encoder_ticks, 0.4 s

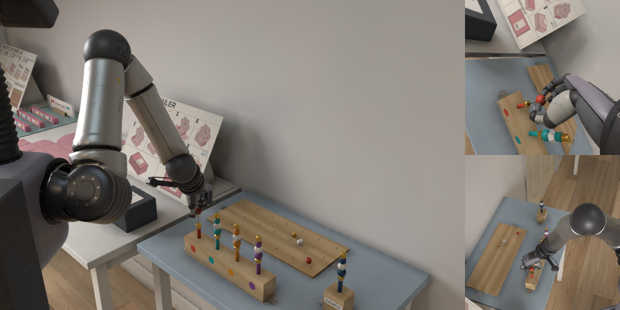R joints 144 -9 -25 139 -35 33 41, 398 -257 120, -1 0 -100, 98 -22 -1, 8, tips 15 23 90, 16 51 91, 5 37 59, -8 34 53. Torso joints 786. Base. Camera -625 -527 764, 90 16 -41, 17 -99 -1
3690,1944,1767,3629,1649,2428,2511,8,15,23,90,16,51,91,5,37,59,-8,34,53,786,0,0,2048

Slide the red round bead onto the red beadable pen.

3607,1939,1768,3613,1707,2485,2486,6,15,23,89,16,49,91,5,37,60,-8,34,53,786,0,0,2048
